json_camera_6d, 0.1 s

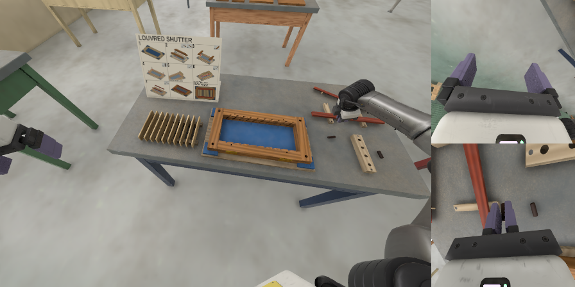R 593 -119 671, 44 39 81, -9 92 -39, 11. L -423 31 326, 0 50 86, 93 -31 18, 94. Base. Head -21 60. Camera 587, 0 -50 -87
{"right": {"position": [0.593, -0.119, 0.671], "rotation": [0.892, -0.095, -0.441, -0.095, 0.917, -0.388], "gripper": 0.011}, "left": {"position": [-0.423, 0.031, 0.326], "rotation": [-0.358, -0.807, 0.470, 0.934, -0.310, 0.179], "gripper": 0.094}, "base": [0.000, 0.000, 0.000], "head": [-0.364, 1.046]}

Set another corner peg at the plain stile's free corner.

{"right": {"position": [0.547, -0.125, 0.667], "rotation": [0.982, 0.062, -0.178, -0.131, 0.901, -0.413], "gripper": 0.007}, "left": {"position": [-0.423, 0.031, 0.326], "rotation": [-0.358, -0.807, 0.470, 0.934, -0.310, 0.179], "gripper": 0.094}, "base": [0.000, 0.000, 0.000], "head": [-0.363, 1.046]}
